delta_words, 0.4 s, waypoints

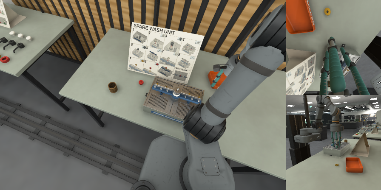R 403 619 389, -1 100 0, 63 0 -78, 54. Base. Camera 1579, 0 87 49, 100 0 0

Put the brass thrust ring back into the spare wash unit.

R right 114 down 87 away 11 tipright 1 B500500500
